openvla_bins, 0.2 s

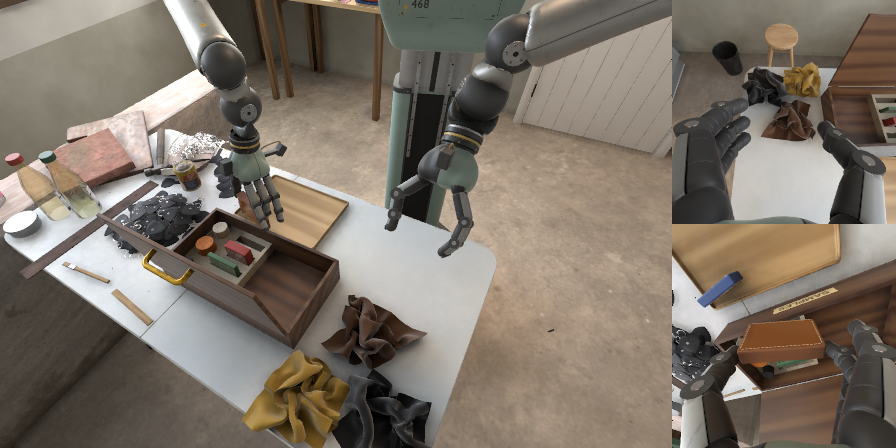R -195 -47 828, -7 75 65, 69 51 -51, 91, tips 0 -57 145, 23 78 145, 0 51 147, -23 85 143. L 136 17 584, -38 92 14, -82 -40 41, 79, tips 0 49 145, 23 -48 146, 0 -47 147, -23 -48 146. Base. Camera 729, -4 -67 -74

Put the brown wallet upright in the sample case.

110 147 113 128 120 118 152 128 128 128 128 128 128 128 128 128 128 128 128 128 128 128 128 128 128 160 128 128 128 128 128 128 128 128 128 128 128 128 128 128 128
